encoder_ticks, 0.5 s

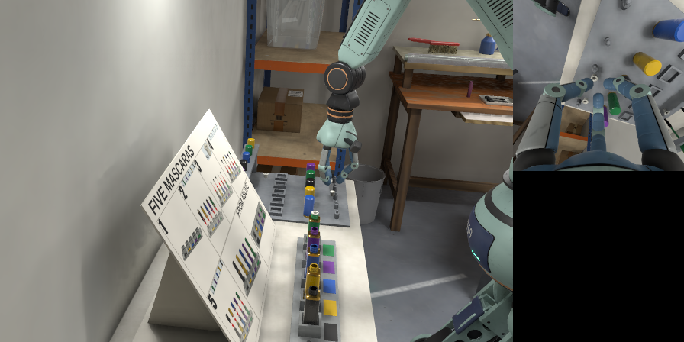R joints 22 28 120 7 24 -24, 373 -157 53, 1 0 -100, 100 -7 1, 19, tips 0 -18 147, 15 9 147, -15 9 147. Torso joints 280. Base. Camera 431 977 559, 10 -91 -41, -99 -13 4
2294,2370,3417,2128,2317,1773,19,0,-18,147,15,9,147,-15,9,147,280,0,0,2048

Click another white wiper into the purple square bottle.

2298,2402,3419,2126,2291,1774,19,0,-18,147,15,9,147,-15,9,147,280,0,0,2048
